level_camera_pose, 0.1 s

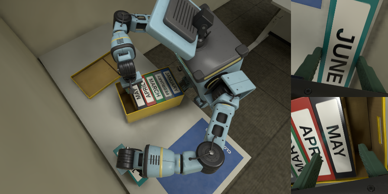R -55 806 468, 11 99 4, -92 11 -36, 65. L -65 874 71, 0 100 0, -76 0 -65, 60. Base. Camera 1022, 1 89 46, 100 -1 0
R486702367511599504408511464065 L484719268500600500424500435060 B500500500

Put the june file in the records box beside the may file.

R486702367510599504408511464065 L484718268500600500424500435045
